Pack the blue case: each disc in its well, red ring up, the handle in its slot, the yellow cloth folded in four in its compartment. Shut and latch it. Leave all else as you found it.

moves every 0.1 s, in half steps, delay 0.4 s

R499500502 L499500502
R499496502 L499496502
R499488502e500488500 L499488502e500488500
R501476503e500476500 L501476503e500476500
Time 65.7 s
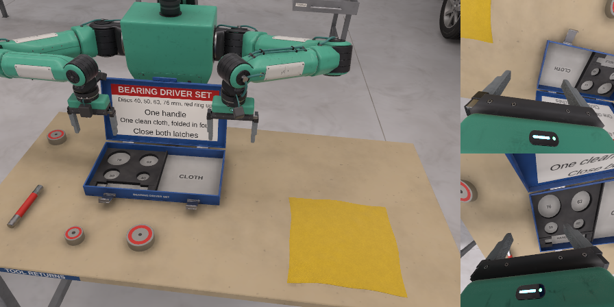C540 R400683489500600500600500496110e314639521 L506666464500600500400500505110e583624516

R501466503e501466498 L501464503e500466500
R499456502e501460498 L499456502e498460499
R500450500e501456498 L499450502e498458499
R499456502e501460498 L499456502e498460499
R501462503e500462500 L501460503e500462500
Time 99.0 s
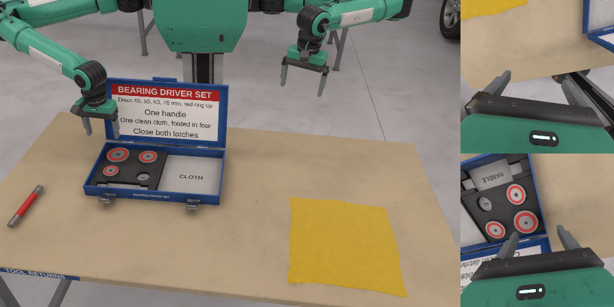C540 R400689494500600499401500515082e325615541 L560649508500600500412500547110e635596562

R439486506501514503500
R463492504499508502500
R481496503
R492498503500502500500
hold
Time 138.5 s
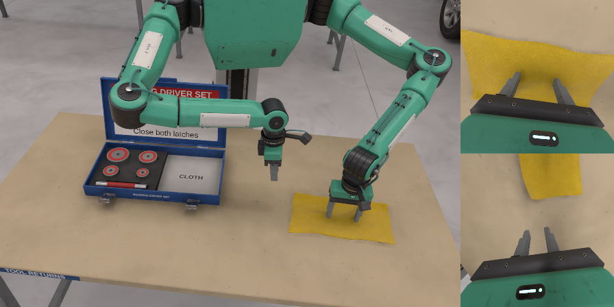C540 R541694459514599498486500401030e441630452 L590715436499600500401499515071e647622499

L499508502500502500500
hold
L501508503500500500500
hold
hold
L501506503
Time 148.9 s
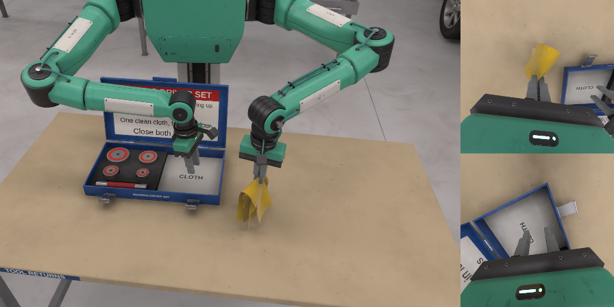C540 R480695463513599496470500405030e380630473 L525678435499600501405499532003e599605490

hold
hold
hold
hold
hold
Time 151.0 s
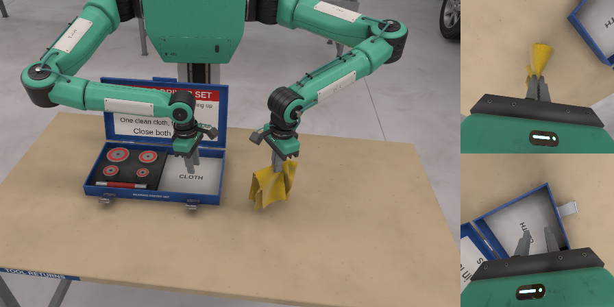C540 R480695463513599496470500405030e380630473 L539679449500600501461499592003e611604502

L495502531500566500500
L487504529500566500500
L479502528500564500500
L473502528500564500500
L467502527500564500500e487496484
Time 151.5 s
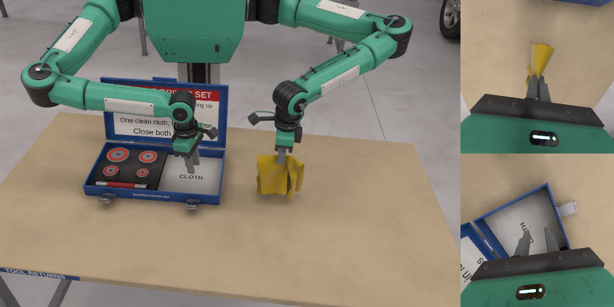C540 R480695463513599496470500405030e380630473 L542680458501600501521499598003e617603508

L458502526500564500500e483494478
L456502522500564500500e479496473
L453502523500564500500
L453502523499564502500
L453502523499562502500
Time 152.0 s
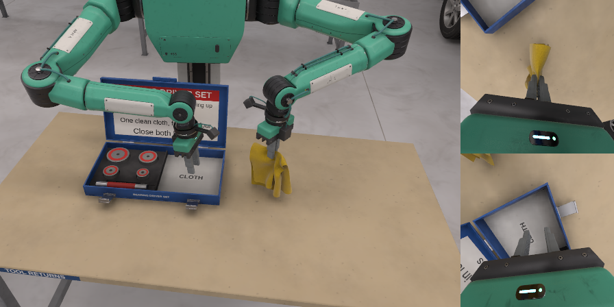C540 R480695463513599496470500405030e380630473 L536680465501600500574499567003e616603507

L458502521500556500500
L469502517500542500500
L480500511500526500500
L489500506500514500500
L494500504500506500500
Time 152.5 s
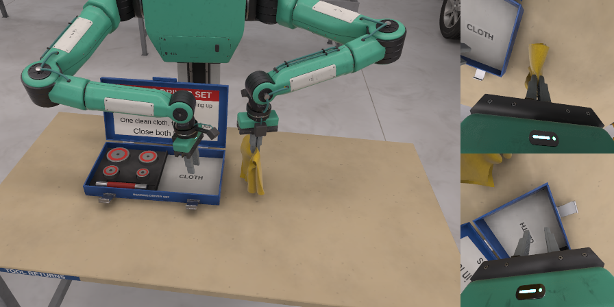C540 R480695463513599496470500405030e380630473 L523681471500600500599500513003e610603500

L497500503500502500500
hold
hold
hold
hold
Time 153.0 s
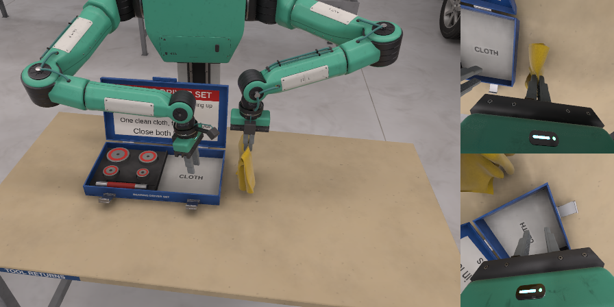C540 R480695463513599496470500405030e380630473 L519681473500600500600500495003e606604496

hold
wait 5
R477496503500504500500 L488516502500502496500e480498481
R450492505501508503500 L473532502499502491500
R421488505503514503500 L457546499499502487500
R402484506503518503500 L448554499498502484500
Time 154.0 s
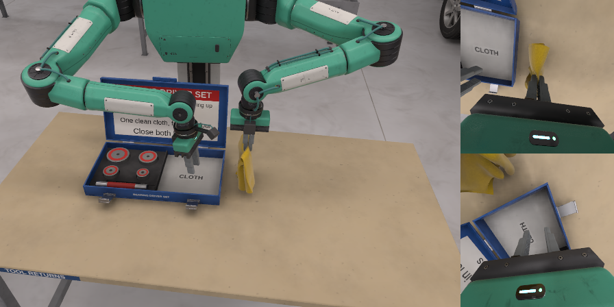C540 R480695463513599496470500405030e380630473 L519681473500600500600500495003e606604496

R390484507503520503500 L443552501497502481500
R388482508503520503500e405474553 L439544504498502480500
R387482510502520505500e410470557 L437534505499500482500
R385482509504520506500e412468562 L437528505499500482500
R388484508505520504500 L439524506497500481500
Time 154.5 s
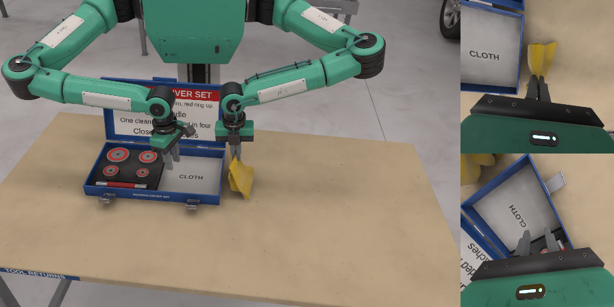C540 R461692464510599496459501409030e366628478 L509692472511599499599489493003e593607486

R388482508502522505500 L438520508499500482500
R385482509504522506500 L438518508498500484500
R388482508504520506500 L440516507498500484500
R394482509502520505500 L443516506498502484500
R401484507503518503500 L446518505498502484500
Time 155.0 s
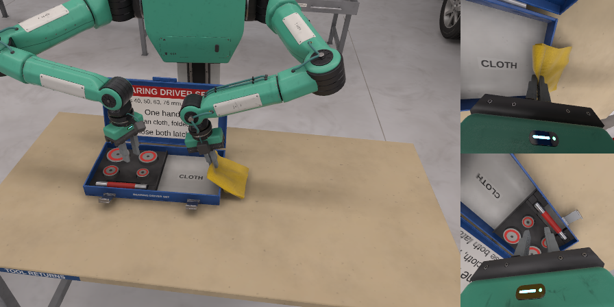C540 R429687466506600497442501418030e341620495 L492701474529596498595471493003e565614473

R421488505503514503500 L450518505497500486500
R447490506501510503500 L454518506498500488500
R475494502 L457518503499500491500
L459518504499500493500
L463518504
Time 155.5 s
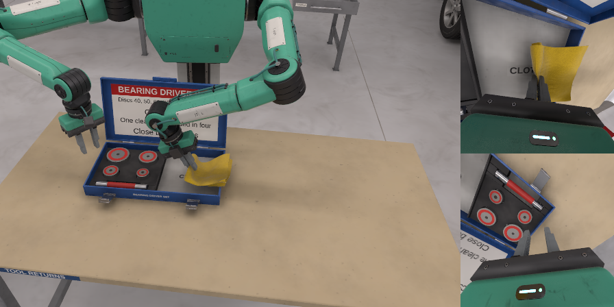C540 R400682468501600500428501431030e324614518 L476706475544590497589456493003e539620470

L470514504
L483508504
hold
hold
hold
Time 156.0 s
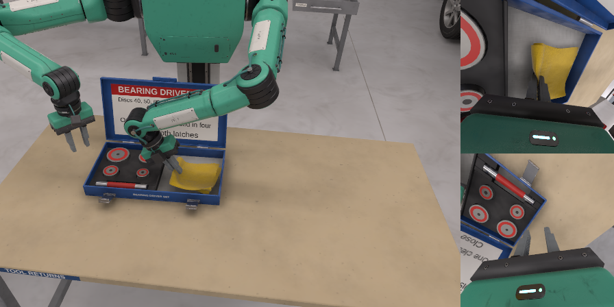C540 R394681468501600500426500433030e321612523 L464711475550586496586450494003e523625472

hold
hold
R504500502 L504500502
L506500502
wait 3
R502498486e506494487 L502500501500500500519
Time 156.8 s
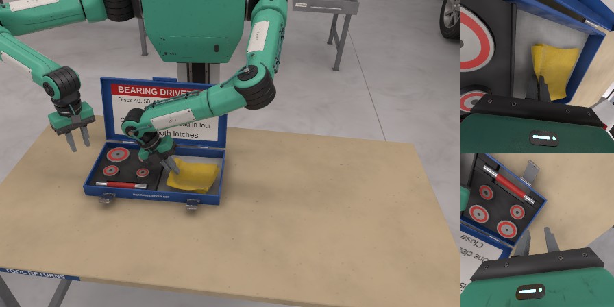C540 R395681468501600500426500433030e321612523 L463711476550587496586450494003e521626472

R502498464 L499498502
R504498441500498500500 L488486502e483486499
R505498424 L472468503e474480500
R503498416500498500500 L461442505e472472499
R504498421499496502500 L460418507e475462498
R505498439 L477400508501494503500e497450492
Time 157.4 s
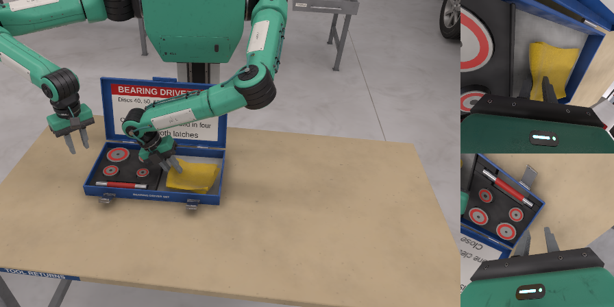C540 R395681464500600500426500433030e322611520 L463711476550587496586450494022e521626472

R504498460 L497392512501484507504e521436487
R503498482 L511400524497466516500e550436485
L516408539496448524507e567426485
Re500502500 L516414548495440526500e574434490
L510418552494438524500e570456495
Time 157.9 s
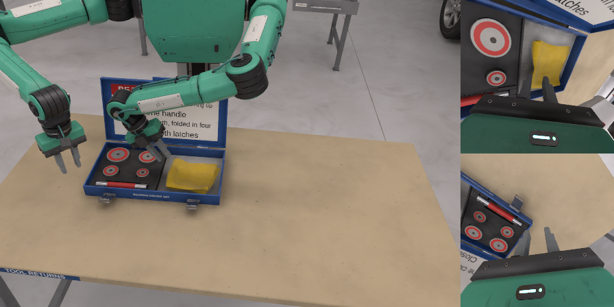C540 R395681443500600500428500431030e330613507 L454693477549587497587451495022e516616471

L501418557492436523500e559460499
L495418561489436521505e549458502
L492420564486436518500
L487424566484436517500
L484432572483436514500
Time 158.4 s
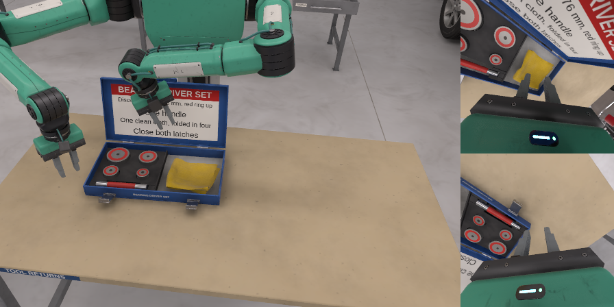C540 R396681440500600500428500431030e331613506 L457667487528595511588470538029e532599468

L484444572482438512505
L486466572480440511500
L489488571482444507500e452440516
L493502556485458504500
L499510537490472502500
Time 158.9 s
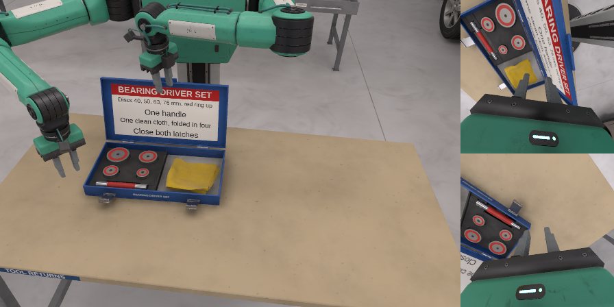C540 R396681440500600500428500431030e331613506 L455648502506600507557490581034e539585470

L503510519495484502500
L502504510497492501500
hold
hold
hold
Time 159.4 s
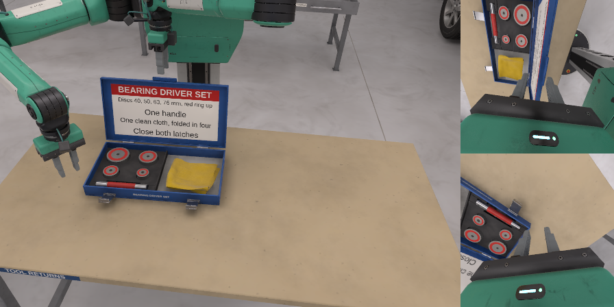C540 R396681440500600500428500431030e331613506 L452643520499600490511510599039e528571474

hold
L500514504
L499530506500498500500
L499546506
L501554503
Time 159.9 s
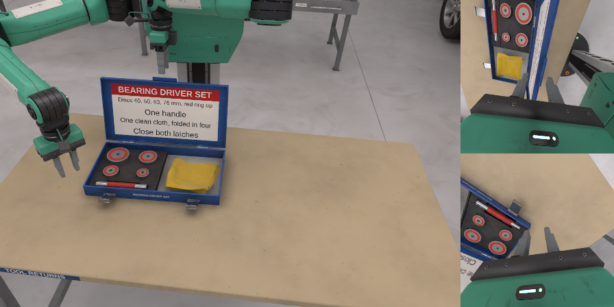C540 R396681440500600500428500431030e331613506 L452643521499599489507511599039e526571474

L501546498
L501534492502500501492
L501514477506500501500
L501496457511500500494
L499490436513500499500
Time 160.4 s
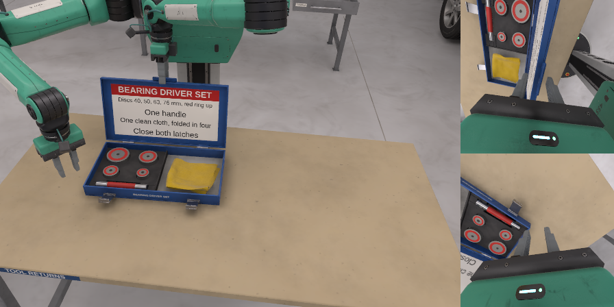C540 R396681440500600500428500431030e331613506 L451653521500599490506510599039e523575473

L498492423516500498500
L496500418518500499500
L498506419520500500510
L498514423518500499500e528534495
L497522425518500499517e517530496
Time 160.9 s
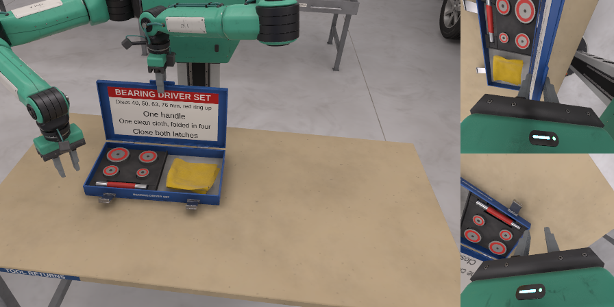C540 R396681440500600500428500431030e331613506 L451655510500600499506501600025e531581471

L498530429518500499500e506538496
L499534432518500499508
L498540434518500499500
L497546440518500499507
L500554445516500498500
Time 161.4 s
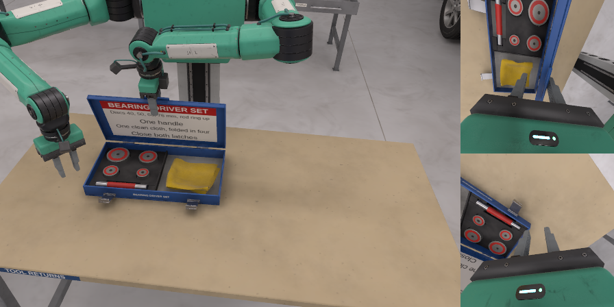C540 R396681440500600500428500431030e331613506 L449658487501598518506482598043e540590469

L499556452516498498504
L498556458515498500500
L499556462515500500500e474540504
L499554467515500500500
L499554471513500499500
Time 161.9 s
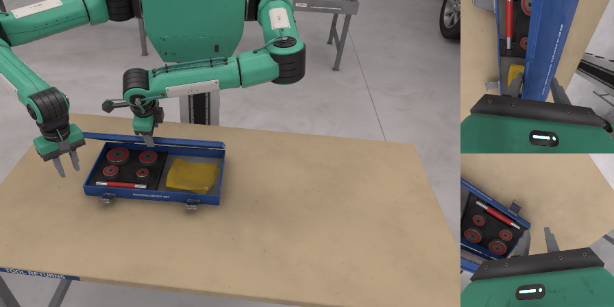C540 R396681440500600500428500431030e331613506 L448671470503594535506465593063e538604468

L500550476509500499500
L499544482504500500500
L498538488
L499532491
L500526496
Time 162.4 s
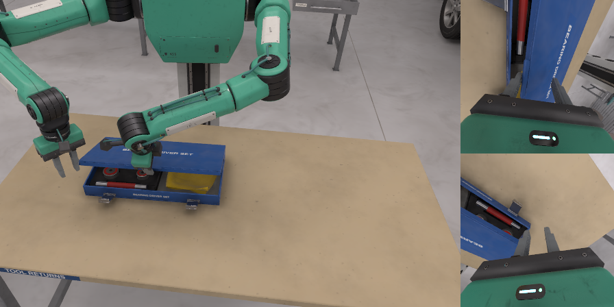C540 R396681440500600500428500431030e331613506 L448687459503587549505451587062e530617469

L501522498
L502518501
L502516501
L502512501
L502508501e494496499
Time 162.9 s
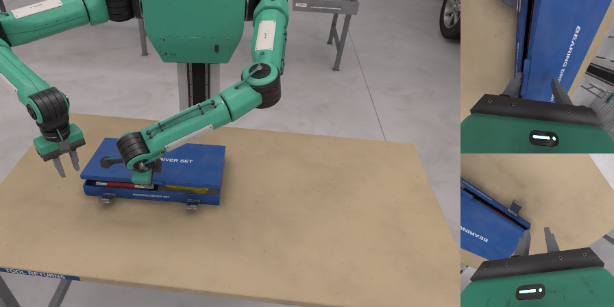C540 R396681440500600500428500431030e331613506 L447696456503586550505450586063e525624471

L501506503e494496499
L501504503
L501504503
L501506503
L501506503
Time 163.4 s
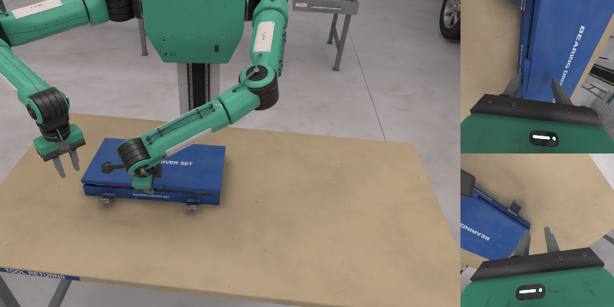C540 R396681440500600500428500431030e331613506 L447700455503587550506450586063e524626472

L503506503
L503504503
L501504503
L501506503
L501508503
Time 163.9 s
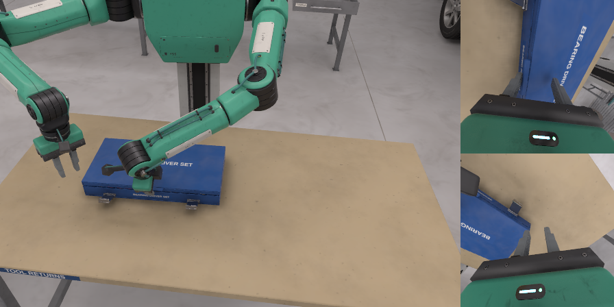C540 R396681440500600500428500431030e331613506 L447702455503587550505450586063e523627472

hold
hold
hold
R511506505506490496508 L502488486
R520516509514478493526 L502472475498498499495
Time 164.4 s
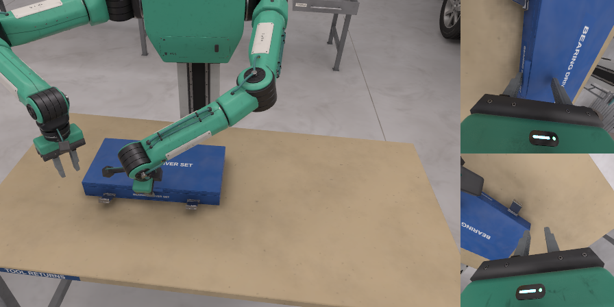C540 R396681440500600500428500431030e331613506 L447704455503587550506450586062e523628472

R531526513522466490500 L499446491495486496500
R542532518530458487519 L500428515492472492490e546450485
R548534521532452486500 L502442536487456490500e559452484
R550538521533448484517 L504468547484442487490e568460490
R546536520533450484500 L502484551483436484500e555464493
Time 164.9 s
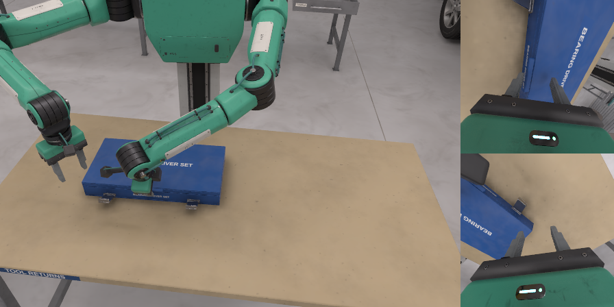C540 R398684441503600507436508423056e332614504 L447700452503587549503451587057e522627472

R540532519530454485507 L500490550483436484490e541464496
R529524514523464488500 L500490550482436486500e528460497
R519516511516478494500 L503490549482436486490e519452497
R510508507508488497500 L505490550483434484500
L505490550483434484492
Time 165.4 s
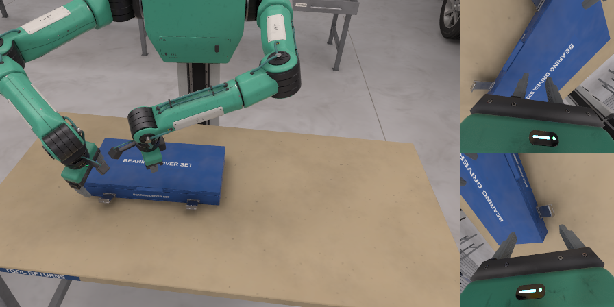C540 R411694446506591540479541411100e344621492 L447689463493593535456466583028e537615469

L505492550483436484500
L505500548483438484492
R502500501 L507518544484442487500
L506536537487452490500e458492502
L504542521494472493500
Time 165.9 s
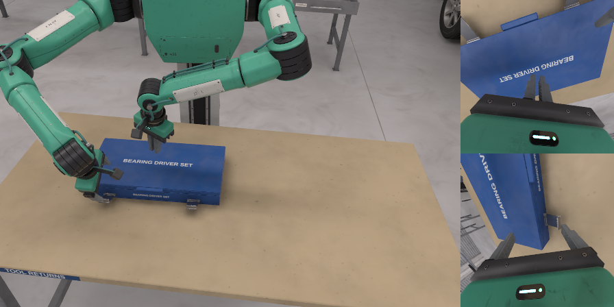C540 R414697448503586550495550414100e351625487 L448686476493599513411488545008e540601468

L503538508
L503528503500498500500
L502514501
hold
hold
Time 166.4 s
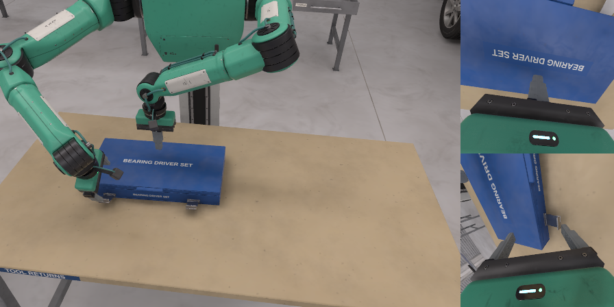C540 R414697448503587550495550414100e352625487 L449693485500600500400500506000e531596468

hold
R502518501 L499510502
R504534502 L499520502
R506540502 L499524502
R503536503 L501522503
R502516516 L501518503
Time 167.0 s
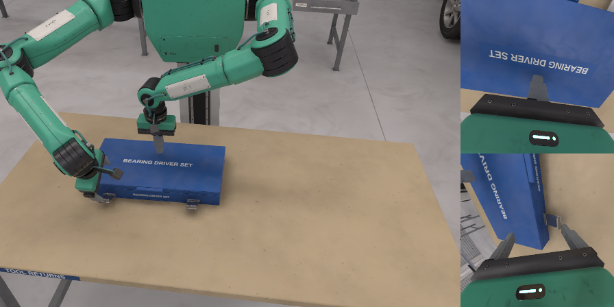C540 R414697448503587550495550414100e352625487 L449696485500600500400500506000e531599468

R503494528 L502512501
R503478529 L501510503
R503472528 L501514503
R503474528 L501518503
R502478525 L501522503
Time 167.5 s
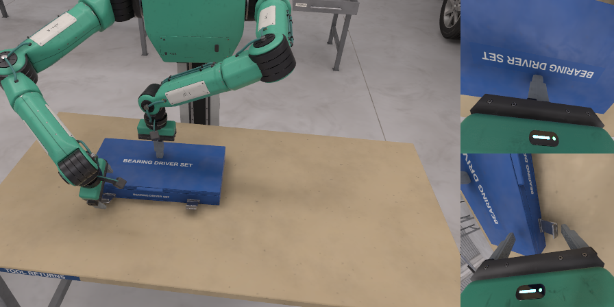C540 R415705448503586550495550414100e353629487 L449701485500600500400500506000e530603468

R502482520 L501524503
R500486515
R501492513
R502498512
R502500512
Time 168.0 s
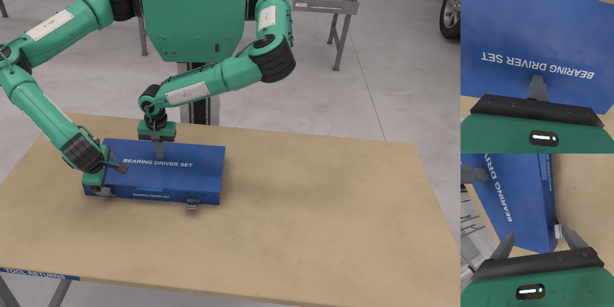C540 R416699457503587550495550413100e348626490 L449702485500600500400500506000e530604468

R501500513
R500500515
R501500518
R501502518
R502502520
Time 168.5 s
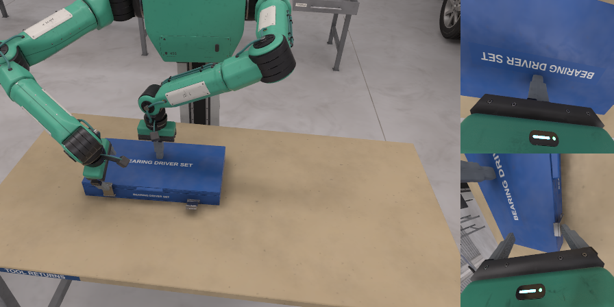C540 R416697460503587549495549413101e346625492 L449702485500600500400500506000e530604468

hold
R500502520
R500500520508500501507
hold
hold
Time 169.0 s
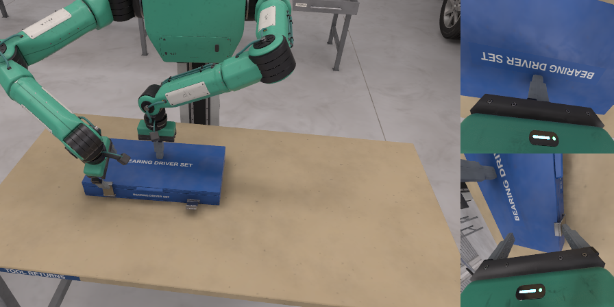C540 R416697461503588547495547412103e345625493 L449702485500600500400500506000e530604468

R501500518509500499500
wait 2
R503502499
R508504475
R539512456e554508456
R571520441 L501524503e488508502
